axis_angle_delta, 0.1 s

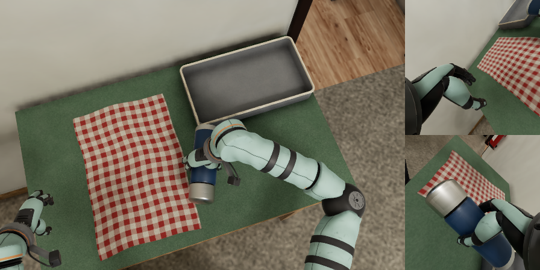R 538 -168 97, -8 -20 -98, 33 92 -22, 57, tips 13 6 104, 17 75 105, 3 75 105. L 500 201 217, 3 0 -100, -99 16 -3, 45, tips 13 -11 105, 18 -68 105, 4 -68 105. Camera 304 -101 1041, 32 -8 -94, -28 -96 -1

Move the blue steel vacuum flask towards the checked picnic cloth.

right position: 0.7 3.6 0.0; rotation: 0.03 -0.04 -1.00 13.0; gripper: 4.2; thumb: 0.3 4.2 -1.1; index: 0.0 -3.0 -0.5; middle: 0.0 -1.6 -0.3
left position: 0.9 1.9 -4.5; rotation: -0.11 -0.28 -0.95 2.6; gripper: 4.5; thumb: 0.0 0.0 0.0; index: 0.0 0.0 0.0; middle: 0.0 0.0 0.0
